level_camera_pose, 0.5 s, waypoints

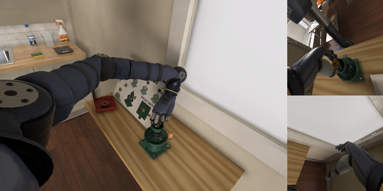R 327 112 125, 0 100 0, 94 0 34, 96, tips 15 -12 123, 21 106 124, 4 106 125, -13 107 122, -28 104 102. L 87 486 479, 0 100 0, 54 1 84, 21, tips 21 -29 124, 24 -65 125, 5 -65 125, -10 -43 56, -22 -42 51. Camera 661, 3 59 81, 100 -5 0
R582528281500600500594500534096t500500500i500500500m500500500r500500500l500500500 L522622370500600500554501584021t500500500i500500500m500500500r500500500l500500500

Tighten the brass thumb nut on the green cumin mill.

L522622370500600500571501570003t486481493i499509497m501511496
